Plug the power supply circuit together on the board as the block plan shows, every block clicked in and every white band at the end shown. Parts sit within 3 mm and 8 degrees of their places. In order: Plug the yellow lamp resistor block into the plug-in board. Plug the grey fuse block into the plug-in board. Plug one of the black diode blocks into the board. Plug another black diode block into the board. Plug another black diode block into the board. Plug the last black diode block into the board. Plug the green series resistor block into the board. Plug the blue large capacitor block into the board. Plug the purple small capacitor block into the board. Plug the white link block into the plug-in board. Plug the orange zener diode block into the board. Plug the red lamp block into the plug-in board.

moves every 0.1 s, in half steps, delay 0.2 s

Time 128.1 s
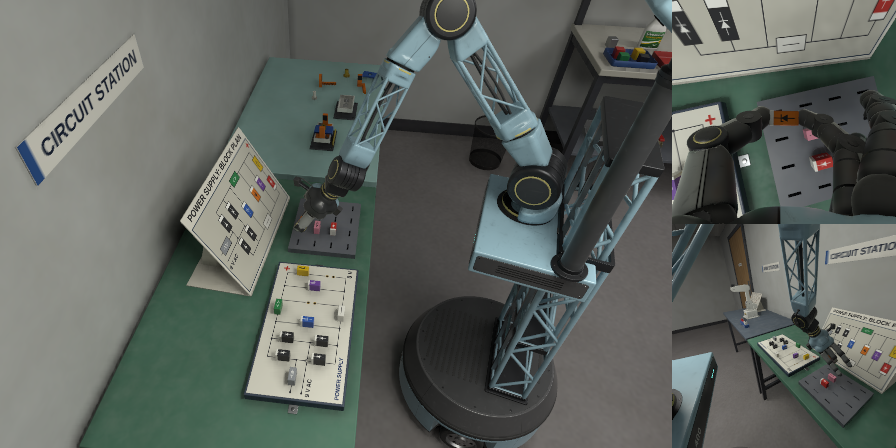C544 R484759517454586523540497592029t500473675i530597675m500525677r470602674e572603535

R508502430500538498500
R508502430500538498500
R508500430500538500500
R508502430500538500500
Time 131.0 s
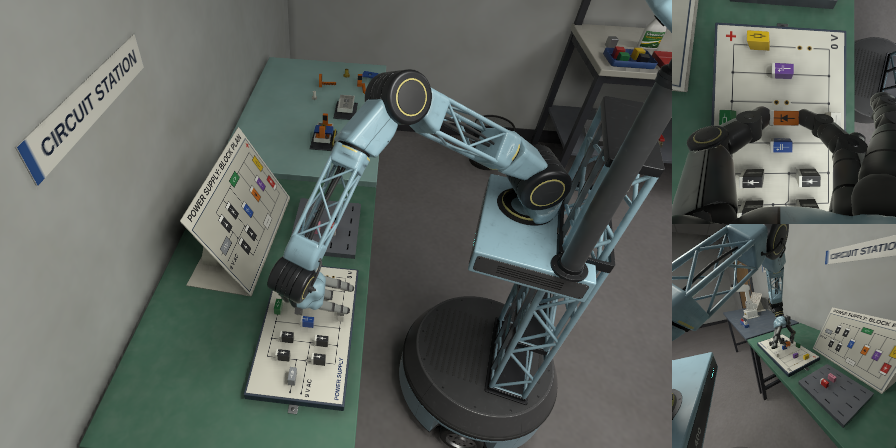C544 R493761447510586550599496487029t500473675i530610668m500525677r470602674e542631486

Ri500507495
Rr500507495
hold
hold
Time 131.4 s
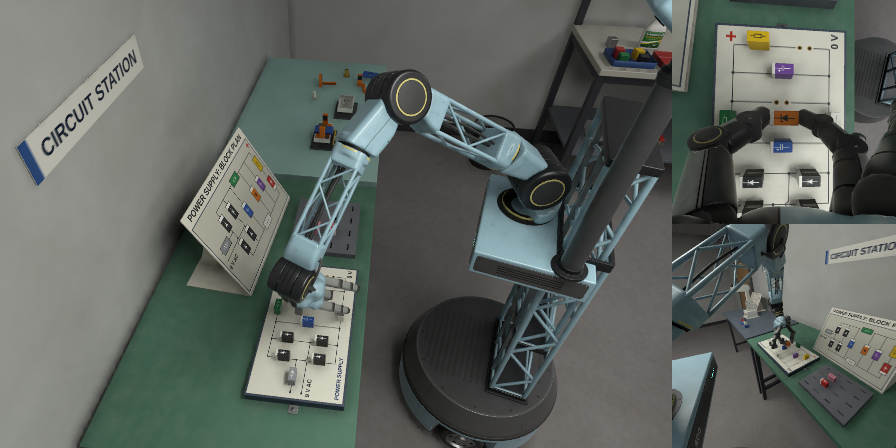C544 R493761447510586550599496487029t500473675i530625657m500525677r470602674e542631486

R502506516
R504514532
R502524536
R503530528
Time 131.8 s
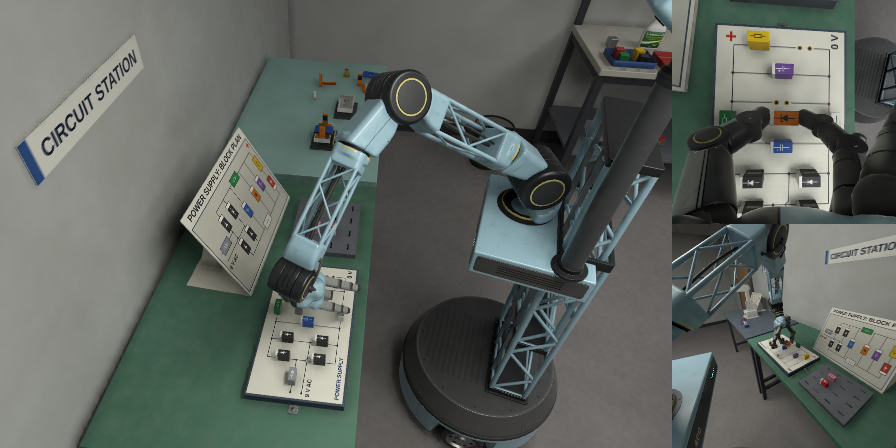C544 R493762448510586550599496487029t500473675i530626656m500525677r470603673e542631486

R501530514
R499524506
R500522502
R500526502r500507495
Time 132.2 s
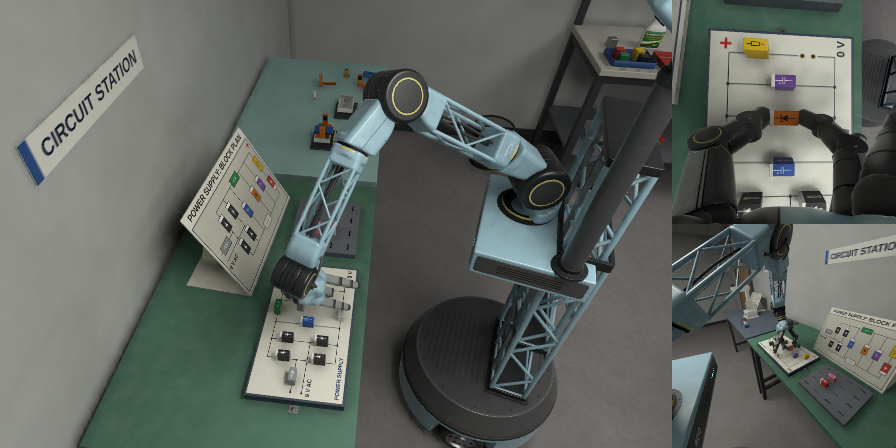C544 R493768454510586550599496487029t500473675i530625656m500525677r470603673e540632489

R498526500r500507495
R498526500r500507495
R500526500r500507495
R500524502r500507495
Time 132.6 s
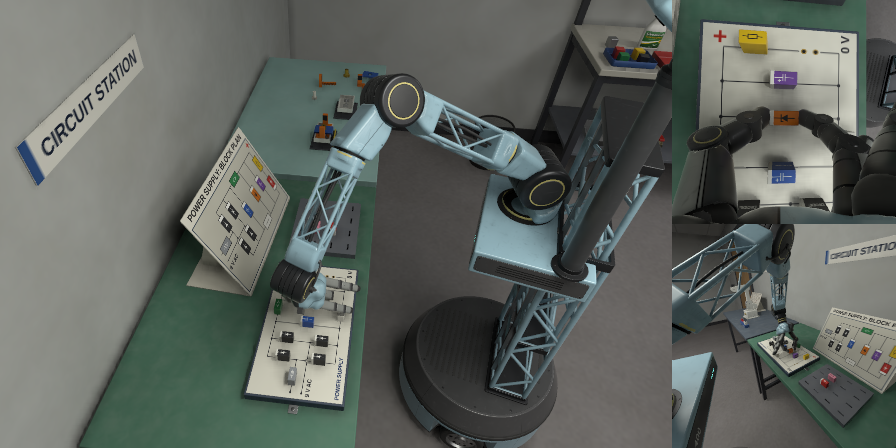C544 R493772454511586549599494487029t500473675i530625656m500525677r470612668e538635489

R500518502r500506494
Rr500506494
R500510502r500509491
R500504502r500506495
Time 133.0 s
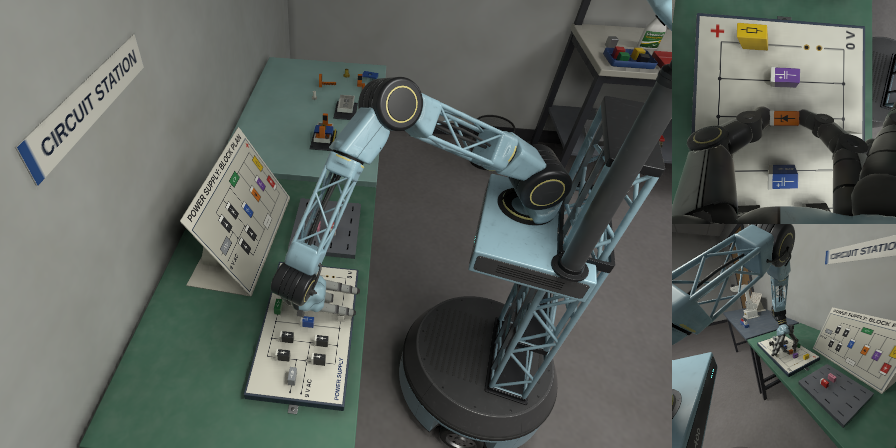C544 R493774454511586550599495487029t500473675i530625656m500525677r470620661e538637488

R500498502r500502498
R500494502r500499501
R500494500
hold
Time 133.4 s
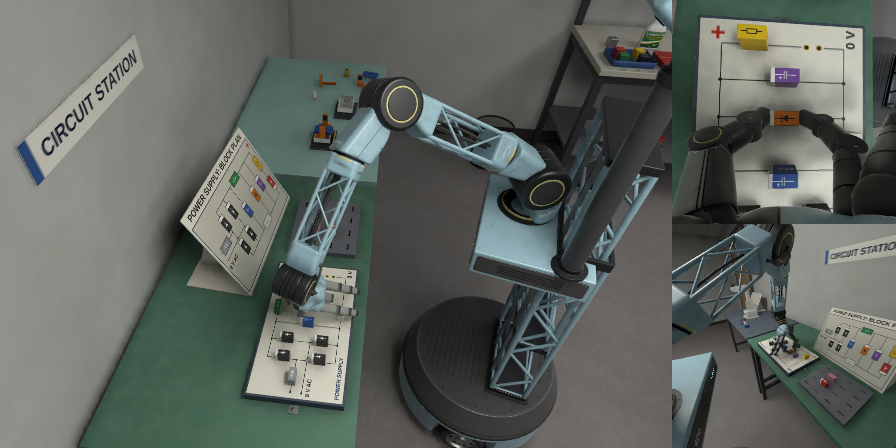C544 R493774454510586550599496487029t500473675i530625656m500525677r470628654e538636488

hold
Rt500516495m500475491
R500496500t500500499i500501500m500499500
R500498502t500499500m500501500
hold
R500498502t500500499
R500492500t500499500i500499501m500500499
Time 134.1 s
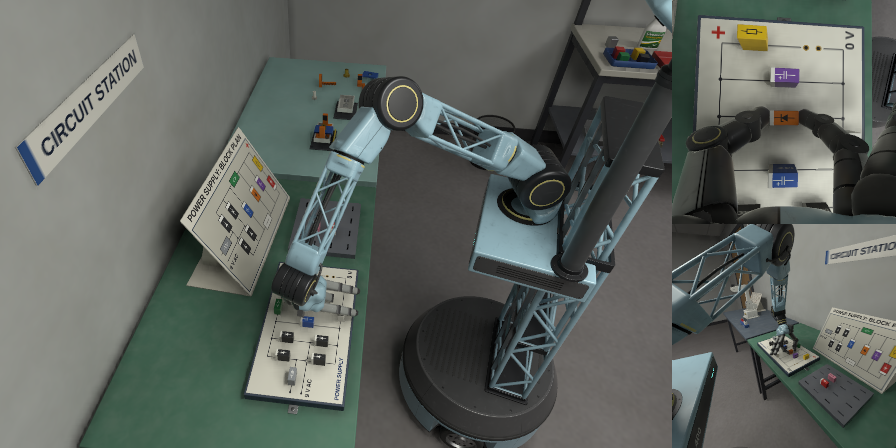C544 R493773454510586550599496487033t500471675i530625656m500527678r470626655e538636488

R500478500t500497500m500502500
R501464504t500496500m500502499
R506454527t500498500m500502500
R513452554502502500500t500499500i500501500m500502500r500499501
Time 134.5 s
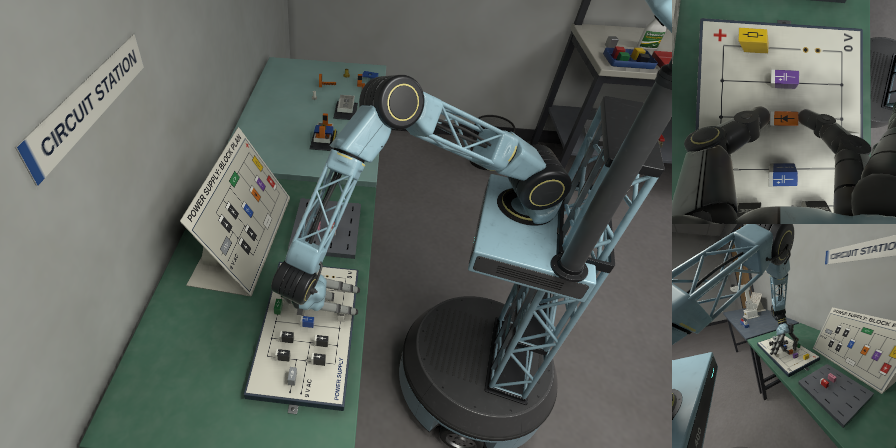C544 R493772454510586550599496487036t500470675i530625657m500529678r470626655e539635489

R517462580t500499500
R520480594
R520494600502500500500i500499501r500499501
R520500602
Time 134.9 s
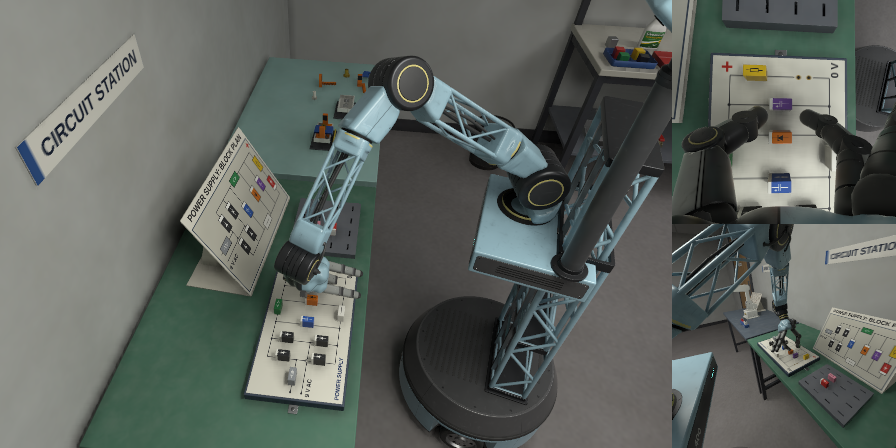C544 R495762464510586550599497486040t500468675i530626656m500530678r470626656e544626495

R522500600
R522500602501502498500
R520500600t500500501
R520502600504500499500
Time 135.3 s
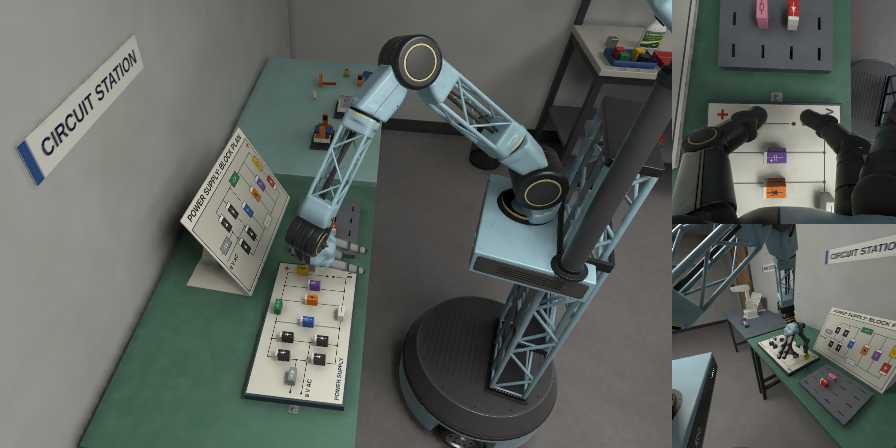C544 R500762485510585551599497486041t500467675i530625657m500531678r470625656e549619507

R520502602
R522502600
R521508596502502500500
R519514588
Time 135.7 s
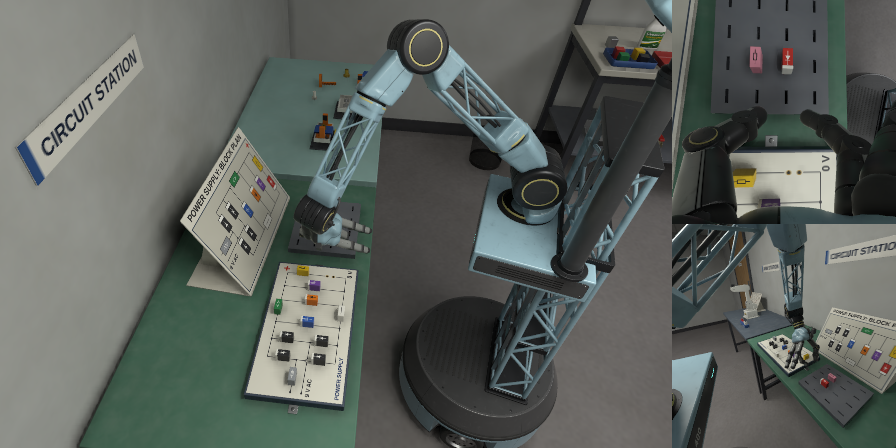C544 R504762506510585552599496486041t500467676i530625657m500531678r470625656e554614516

R514518569
R509516547
R505510521
R501504506
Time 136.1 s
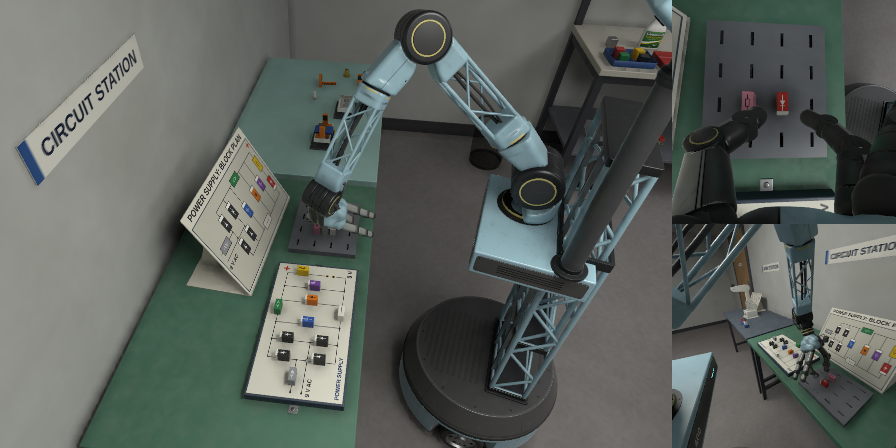C544 R508765524511584553599496485041t500467676i530625657m500531678r470625656e557612524

hold
hold
R501502504t500504500m500497501
R500508508500498500500t500506500m500496501
R500516508m500495500
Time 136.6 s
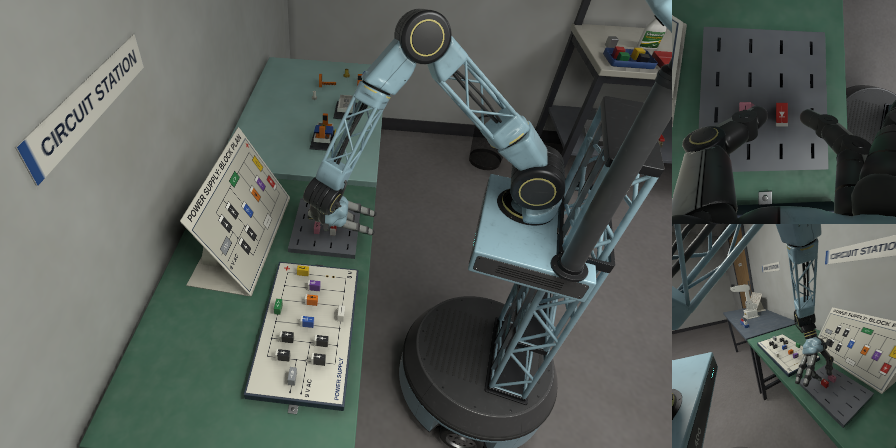C544 R508766527511584553599496485041t500467676i530625657m500531678r470625656e557613525

R499522506501498498500t500506500m500494500
R500522502t500504499m500493498r500499501
R500522500t500514495i500497503m500479492r500495505
R500518500t500501500i500500499m500498500r500500501
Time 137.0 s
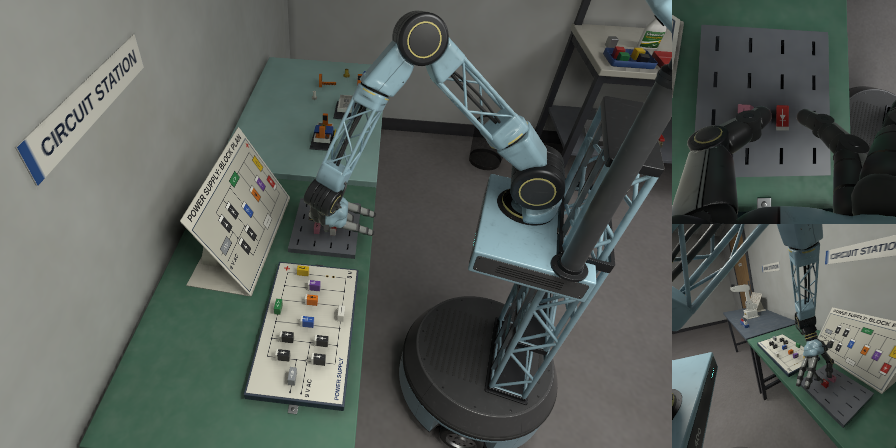C544 R508769528511584553599496486030t500473676i530625657m500526678r470625656e555615526

R500516500t500508498i500498501m500490497r500497503e491512506
R500512500t500495502i500502498m500510504r500502498
R500512500t500495502m500509504
R500510500t500494502m500510504
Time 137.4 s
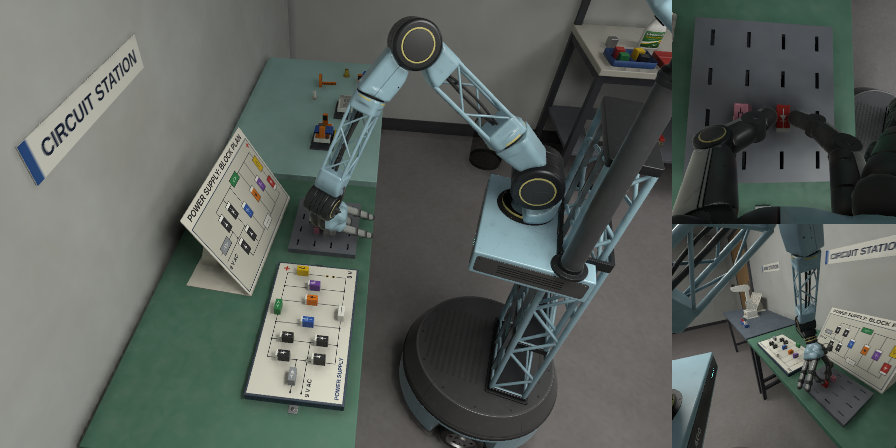C544 R508773528511584554599495487014t500479674i530623658m500516676r470623659e553618526

Rt500497501m500504501r500503497
Rt500499500m500499499
Rt500501500
Rt500503500m500496500r500502498
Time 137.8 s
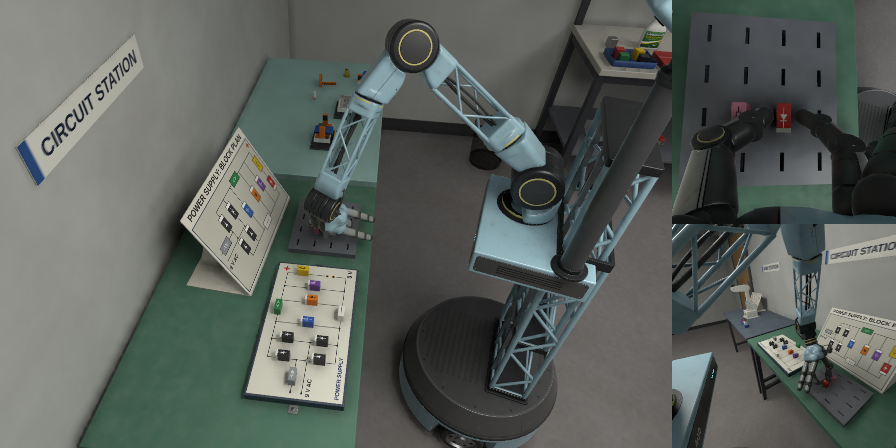C544 R508775528511584554599495487027t500474676i530625657m500525679r470623659e552619526

Rt500506500m500495500
Rm500495500
Rt500506500m500494500
Rt500506500m500494500
Rt500506498i500499501m500491497
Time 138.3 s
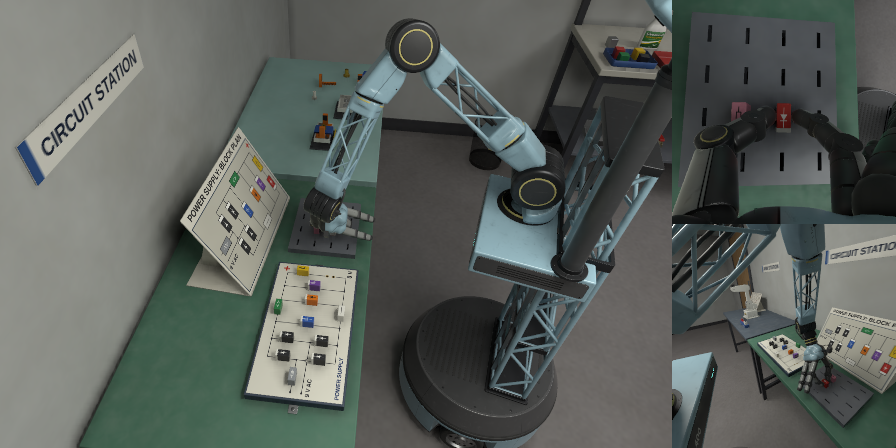C544 R508775528511584554599495487018t500479676i530625657m500519678r470622660e552619526

Rt500517492i500494505m500473487r500499500
Rt500527486i500493506m500458475r500496503
R500496500t500530483i500492506m500455471r500493505
R500480500t500530484i500492506m500454471r500494504
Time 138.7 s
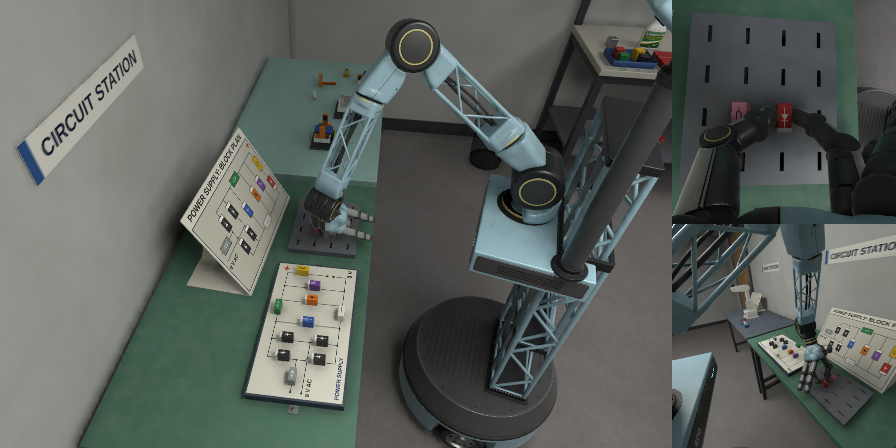C544 R508775528511584554599495487013t500481676i530623658m500517679r470620661e552619526

R501460498500498500500i500492506r500497502
R504444491500494500500i500492505r500499500
R506438482500488500500i500492505
R508450471500476500500i500492505
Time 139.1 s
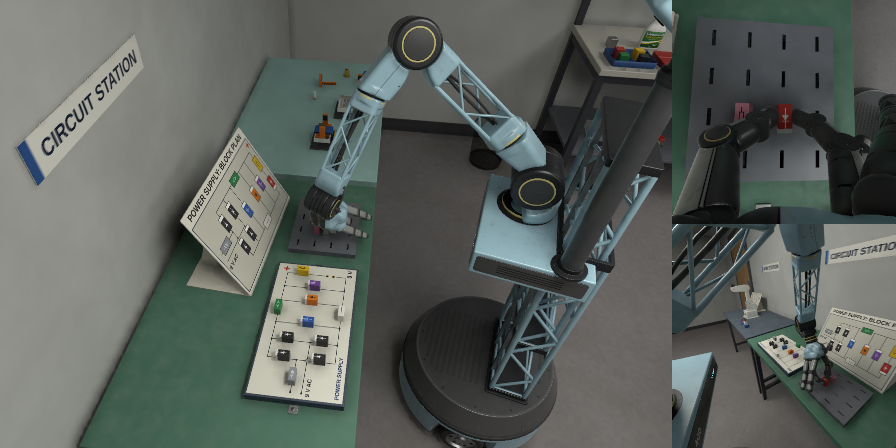C544 R508771528511584554599495487011t500483675i530613666m500517678r470607671e554616526

R510468465500466500500i500492505r500504497
R514482462500460500500i500492505
R513488458500460500500i500493504
R515492457500462500500
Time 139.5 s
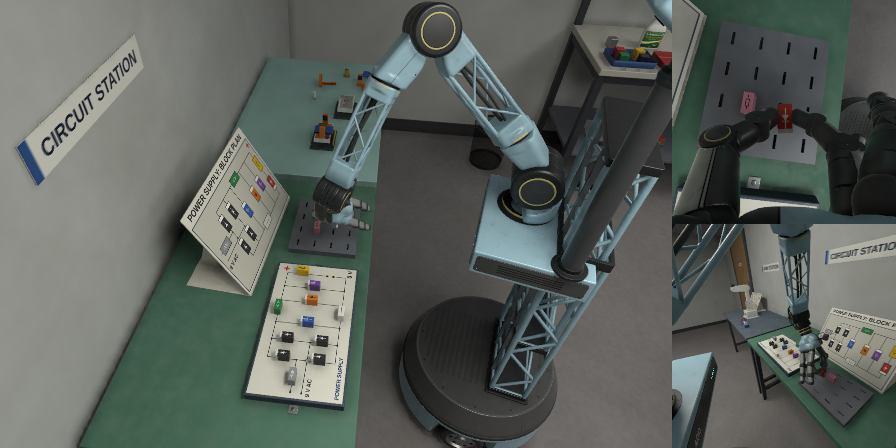C544 R509761523502584555600496503011t500483675i530604672m500517678r470603674e562607523

R512494456500462500500
R513498458500460500500
R513498458500460500500
R513500458500460500500
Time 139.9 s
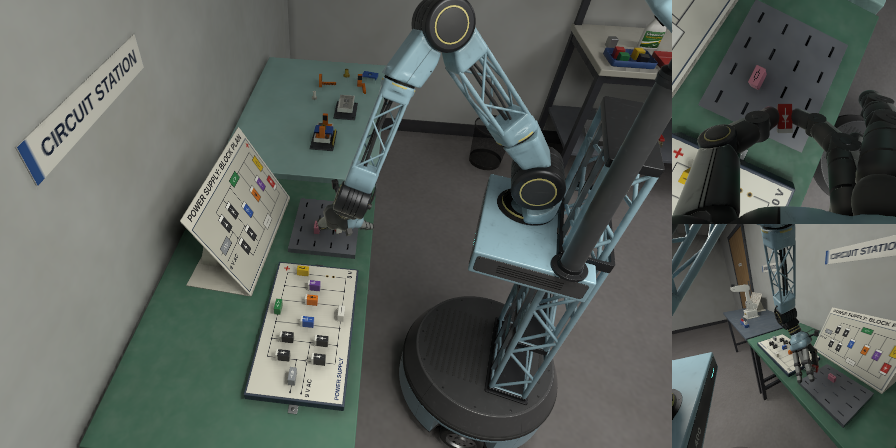C544 R512759514486584553595496532011t500483675i530597676m500517678r470602674e567602518

R513500458500460500500
R513502458500460500500
R513502458500462500500
R513502460500462498500e510490500
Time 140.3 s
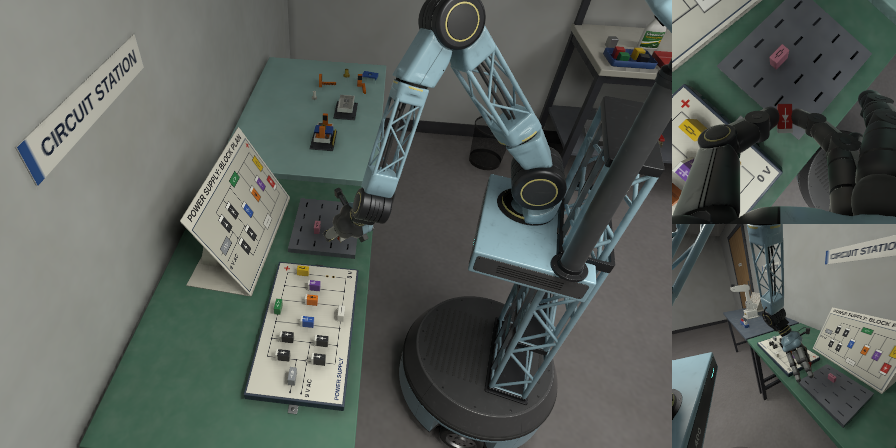C544 R514759505471583547581495558011t500483675i530597676m500517678r470602674e570599515

R511500460498460499500
R511500460498460500500
R511502458500460500500
R511504458500460500500
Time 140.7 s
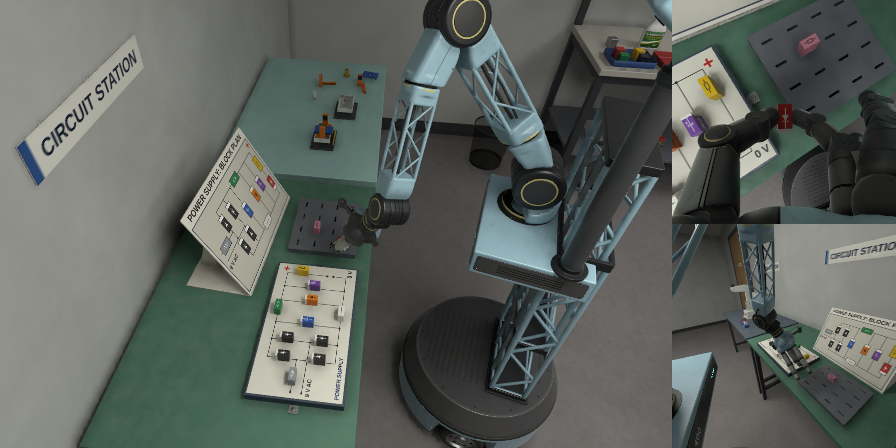C544 R516759496460584537562495578011t500483675i530597676m500517678r470602674e573597514

R511504460498460500500
R512504462498460500500
R511506460500462500500
R509508461500470500500
